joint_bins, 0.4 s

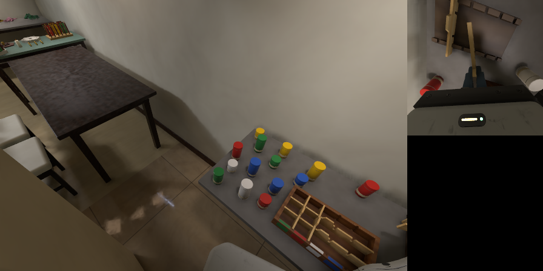R joints 47 45 88 4 46 35, 483 -438 118, 4 2 -100, -99 -10 -5, 5. Torso joints 539. Base. Camera -2 184 773, 64 30 -71, 42 -91 0

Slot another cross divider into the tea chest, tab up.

120 102 178 141 106 66 1 128 128 128 128
